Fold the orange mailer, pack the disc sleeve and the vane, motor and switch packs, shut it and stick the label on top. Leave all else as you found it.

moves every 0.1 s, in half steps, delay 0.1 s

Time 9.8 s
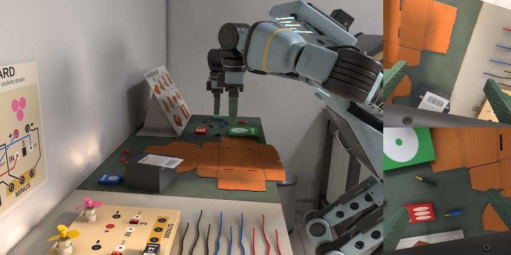C515 R526583618499600500490500400110e578539675 L528561493500600500492500400110e584524444

hold
B498502500
B492508498
B485517497
B478524495
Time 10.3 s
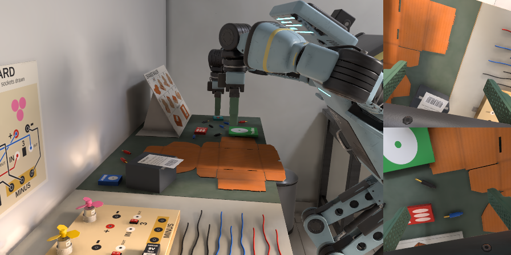C515 R528583617499600499490499400110e579539674 L529561492500600500491500400110e585524442

B473529495
B470532494
B471531494
B474528495
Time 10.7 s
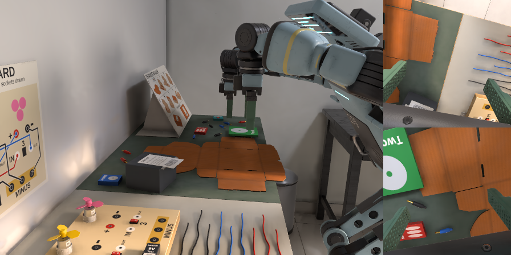C515 R541582603499600500488500401110e594539659 L540561477500600500489500401110e595524427

B479523496
B486516497
B493507498
hold
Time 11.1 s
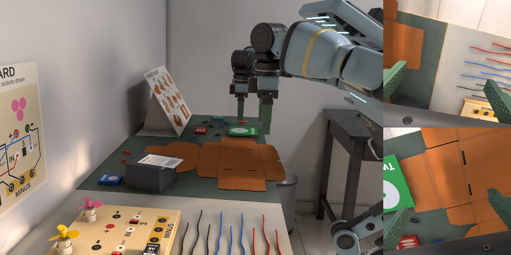C515 R548582595499600500487500401110e601539651 L546561470500600500488500401110e600524420

hold
hold
hold
hold
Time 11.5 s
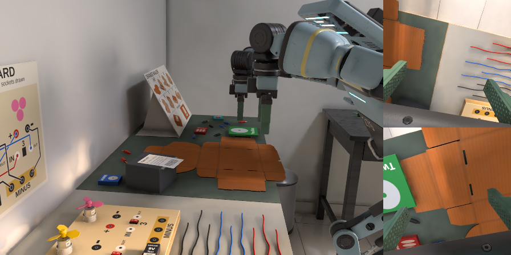C515 R547583596499600500487500401110e601539652 L545561471500600500488500401110e600524420

hold
hold
E497497
E486482
E472463
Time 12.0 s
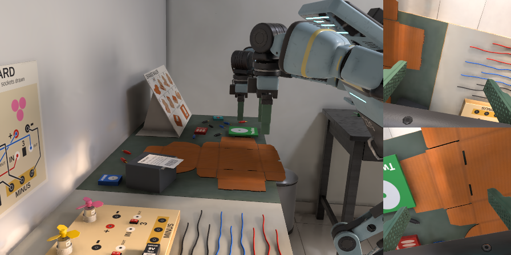C515 R547583596499600500487500401110e601539652 L545561471500600500488500401110e600524420

E466455
E474465
hold
hold
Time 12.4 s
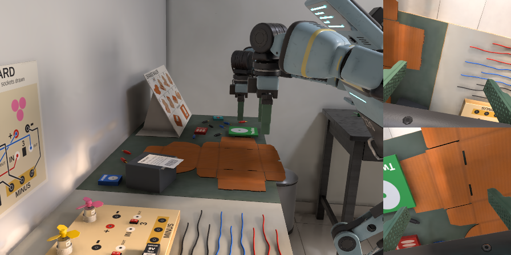C515 R547583596499600500487500401110e601539651 L545561471500600500488500401110e600524420

hold
hold
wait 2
R509502489486502500460 L501506524501494496480
R519502475470502502460 L501514550503488494500
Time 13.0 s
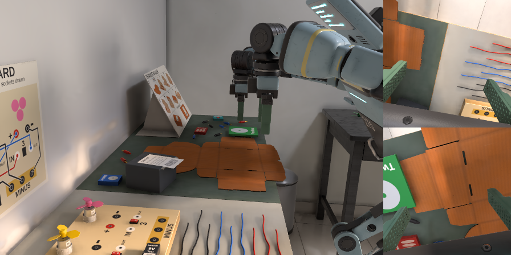C515 R547583596499600500487500401110e601539651 L545561471500600500488500401110e600524420

R536504465456504500460 L500524575503486492500
R550506451447504495460 L498528589505482491500
R557506444444506491460 L497530595503480492500e457492556
R561506443444508491472 L495532596501480494500e458490562
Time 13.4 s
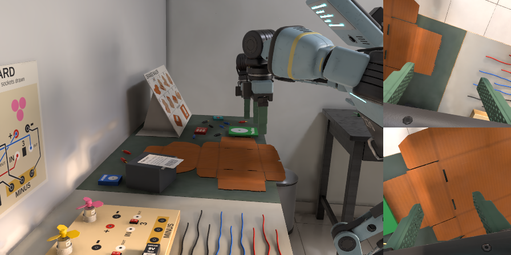C515 R556584587500594466484466407056e609549662 L545567488507600503501503400090e590523431

R563508445444510491500 L493536598500480498500e459494566
R563510447444512491500 L493536596500478500500e461498568
R562510451447516493500 L490536592498478500500
R560512453447518495500 L488540592496478503500
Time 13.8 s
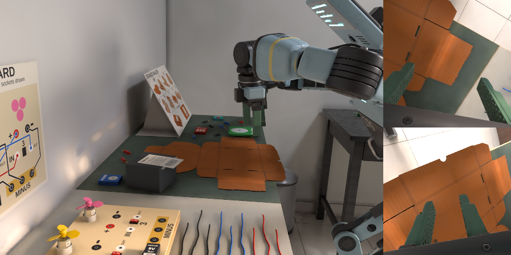C515 R568585577502576435476437426035e617558669 L543573507508600504515503401090e583522442

R559516458447520495500e573546534 L486540593495476507500
R556518464449524497500 L486542589495476507500
R553522473452526503500 L486542587495476509500
R548524479454528506500 L483544585493474511500
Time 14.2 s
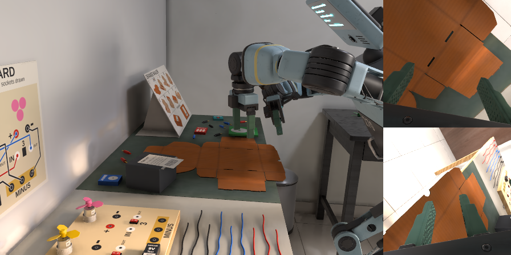C515 R581589568492545411464416460035e633569677 L540582527505600501532499405090e576524460

R541524488459528510500 L481546585492474513500e490504592
R532524496465526511500 L483548581492474515500e493510594
R522524501475522511500 L483548571492476517500e497516583
R517522504484518512500 L482548561494476517500
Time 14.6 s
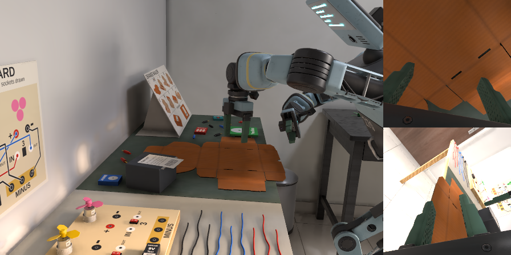C515 R590595565469513406466406498035e654583679 L536593547495600494552498415090e573527484

R513524508490514514500 L486548548496480513500
R512530513494514517500 L491546536497488508500
R509540521501516522500 L495536521497494506500
R504550532508516527500e583548469 L497516508
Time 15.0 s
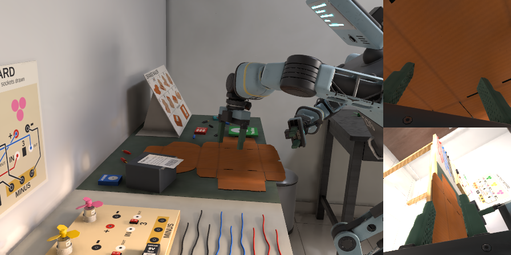C515 R593601568458503409478403507035e670595674 L533604556488599489563499422090e573532495

R499554536512516529500 L498504500
R490552534512514527500
R489540524509510519500
R493520511
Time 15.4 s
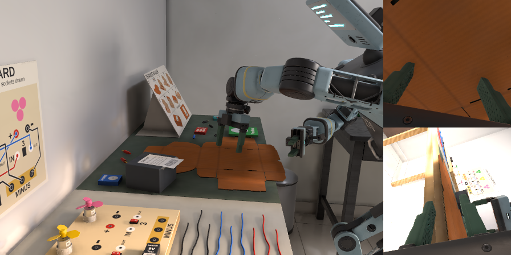C515 R592611575448500415498400501035e684604666 L533605557487598489563500422090e573533496

hold
R500500500
hold
L500512500
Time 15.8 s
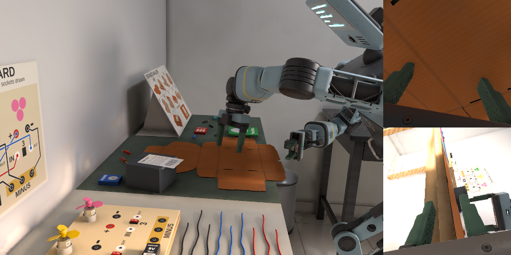C515 R591613576447500415500400500035e684604666 L533605557487598489563500422090e573533496

L500538502
L502552502
L500546502
L500528500
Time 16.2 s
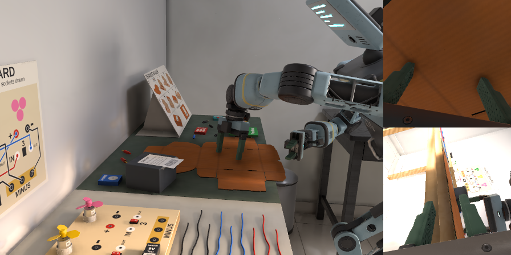C515 R591613576447500415500400500035e684604666 L533613557487598489563500422089e572538497

L500518500
L506518499
L518518498500502500500
L530518496
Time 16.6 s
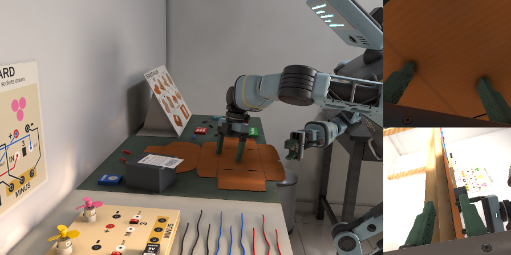C515 R591613576447500415500400500035e684604666 L534613557486598489563500422089e572537496

L536518495500504498500
L532518496e499494490
Le499498496
hold
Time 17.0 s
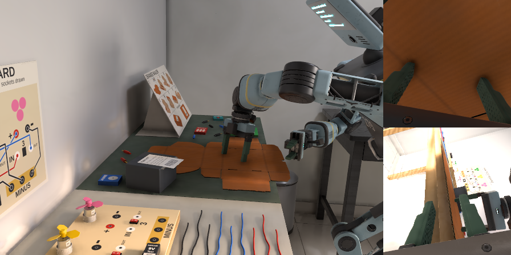C515 R591613576447500415500400500035e684604666 L538613557485598489561500421090e572535495

hold
hold
R473500508500498500500 L509502489502486488460
R445500514500496500495 L509484477505470479460
R441500512 L501466466504458473462
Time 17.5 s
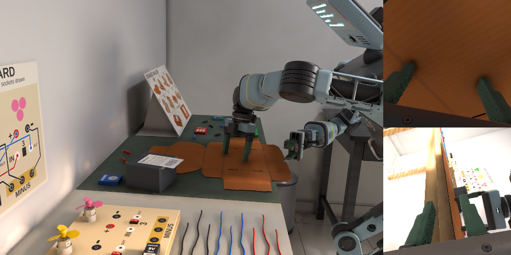C515 R588613577448500415500400500035e679605666 L540613555492599489567497425076e572535492

R452500507502500500489 L501456462506452471500
R470500504 L503458459508452469500
R484500502500500500478 L500460458508452469500
L496464458508452469500
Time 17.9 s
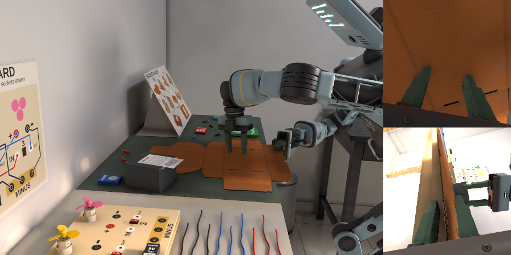C515 R579613578448500414500400500015e673606665 L540604547516599496586484452046e571536484

L496466458508450469500
R500502500 L494468458508452469500
L492466459508452467500
L490468459507454465500e503510461
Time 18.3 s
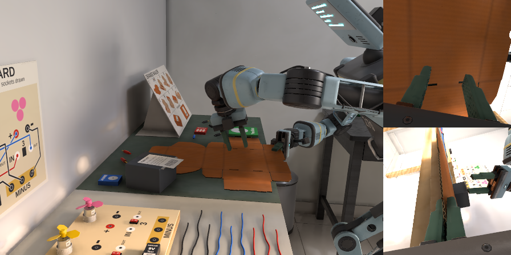C515 R578613578448500414500400500002e673607665 L539596538538592512592464484046e570538474

L490470459508454467500e503506459
L488470457508452467500
L486468457507454465500
L482470458507456465500
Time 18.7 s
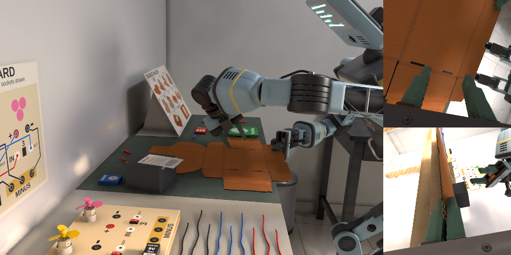C515 R578613578448500414500400500002e673607665 L537590529550581530583445510046e571539467

L482470458507456465500
L480470458507454465500
R500498500500500498500 L478470459507454465500
R498478502493498491500 L476472457507456463500
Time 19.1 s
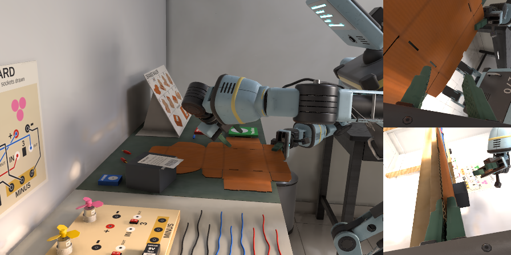C515 R578613578448500414500400500002e673607665 L533584520555564553558425531046e572543458

R496454503486494484500 L474470457507456463500
R492432503481490478500e468466531 L474472457505456463500
R492420503476490475500e464462531 L472472457505456463500
R492414503474490473500 L470474458503456463500
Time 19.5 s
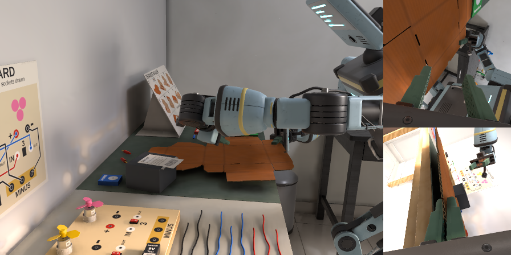C515 R577602579452497412487401510002e667599671 L527577510547544576518411541046e576547447

R494414501474488473500 L468476458503456461500
R494412501474488473500e475486507 L468476460503458461500
R496414499472486474500e477500497 L469480464501460464500
R497424496475486477500e477504495 L472484474498468472500
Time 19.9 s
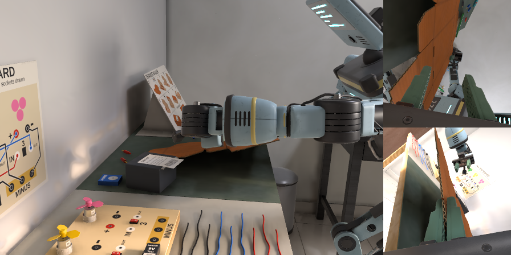C515 R576583580456491411465410526003e662594675 L521571501531531590479410538046e580548439

R497440496477486481500e479508493 L477488483497480480500
R495466497e487510492 L489494491499492490500
R496488501495500497500e495504497 L496500499
L500502500500500500500
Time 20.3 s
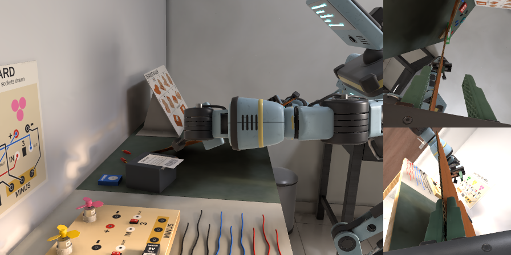C515 R575573579461485409453418533002e658595674 L517569497523529593463414536046e580547438

hold
hold
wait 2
R498502502
hold
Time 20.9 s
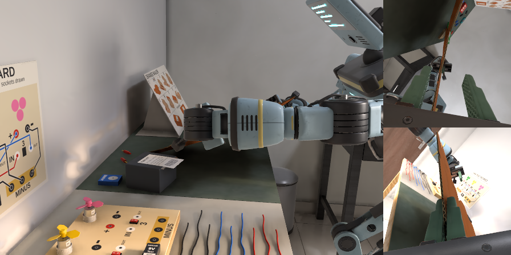C515 R575573579461485409454418534002e659595674 L517569497523529593463414536046e580547438

hold
hold
L497514525502502500500
L496528547504504499500e488512528
L496534557504504499500e481516535
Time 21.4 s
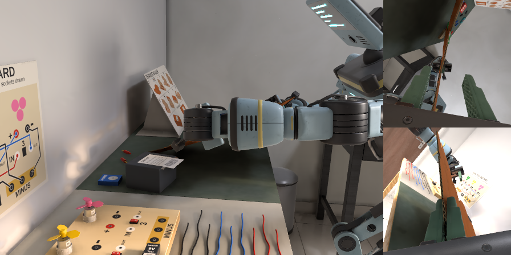C515 R575573579461485409454418534002e659595674 L517572501524528593463414535046e579549441

L496532557504502499495e484518532
L499534567504502499500e487516534
L503532578502500500492e488516530
R500500500 L505528578500500500500
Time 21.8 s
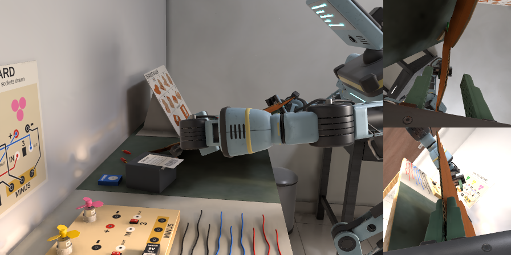C515 R575573579461485409454418534002e659595673 L516579514526525593464413533034e576552448

L505524566500500500492
L504516546
L502512528500500500476
L500506512
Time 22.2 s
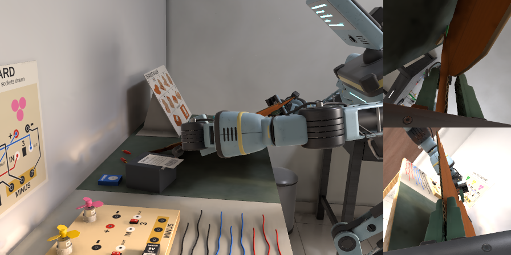C515 R575573579461485409454418534002e659595673 L517583527526525593464413533018e574555453

hold
hold
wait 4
R500500498500500498500 L500500502500500502500
R498506500501498492500 L497502506502504514500
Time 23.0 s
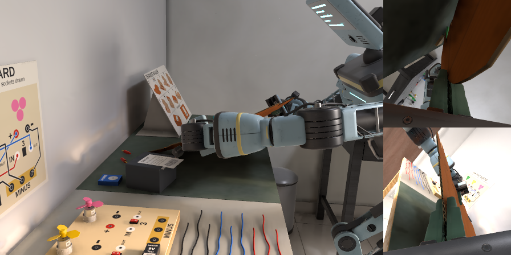C515 R575573579461485409454418534002e659594674 L517584528526525593464413533003e574555453

R496514501504494483500 L493504511506510529500
R496520501505492477500 L492504515510512543500
R496522501506492473500 L494504517513516551500
R494524501508492469500 L496504519514516555500
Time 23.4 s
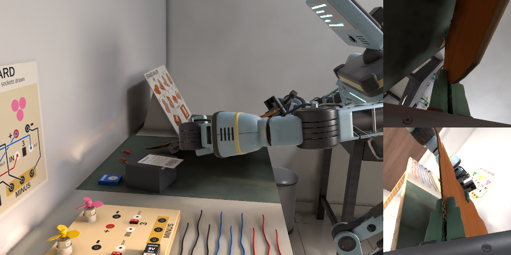C515 R575576580463492407443423529002e656589677 L515585530527527592487406531003e572557458

R492526501508494469500 L498504518514516559500
R492526499508494469500 L502504516516516558500
R492528499510494466500 L506506515516516558500
R492528499510496466500 L510506513516514558500e507500477
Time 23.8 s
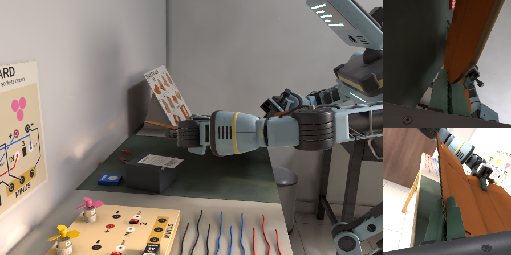C515 R574581580468503405428435522002e653584678 L515586533527529592525406522003e572558460

R492528497508498469500 L514506510514514559500
R491528495508498469500 L517506510514512559500
R492528497508498469500 L521510507516512558500
R491528495508498469500 L523512507516512556500
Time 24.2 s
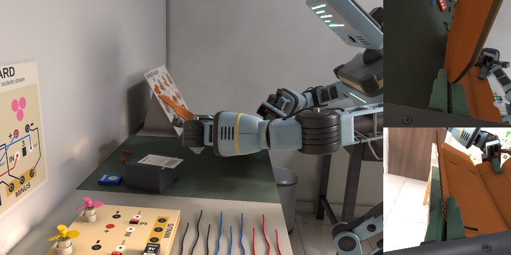C515 R572586580473516405414452516002e648580679 L517587534523531592564424510003e574558454

R491530495508500467500 L525514505516512556500
R491530495508502467500e473486496 L529520504516510556500
R491532495508502469500e473488496 L531526502516508558500
R489532495506502469500e473492494 L530528500516508556500
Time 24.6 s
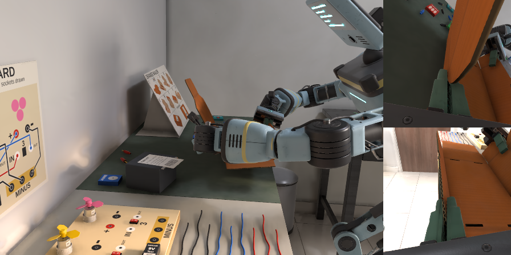C515 R571593579481528406404475513002e642577678 L522591535516530594592462496003e579565443

R489534495506502467500e472498490 L530532500516508554500
R489534493508504467500 L524532501516508540500
R493534493508504473500 L516534502513506524500
R503524494506504503500 L508522503508504511500
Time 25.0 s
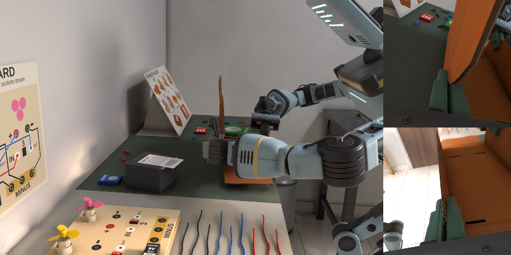C515 R569601579487536408401498513002e637577676 L527598534511524596599496489003e584573439

R511510494507502537500 L505508503
R517510494510502555500 L505506503
R517510494510500557500
R517512494510500555500
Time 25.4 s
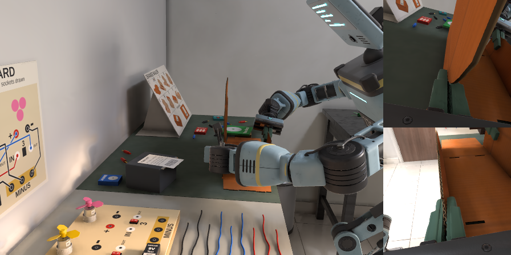C515 R572602578476535410406470514002e644577679 L528600534511523597599499488003e584574439

R515514494510500555527
R512514496506500546500
R508508497504500532536
R504504499502500516500
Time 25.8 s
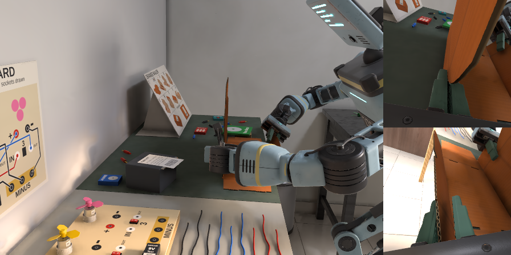C515 R575604577464529411421440512023e650580680 L528600535512523597599499488003e584574439

hold
hold
R504496499502498500500
R527480502504494499500
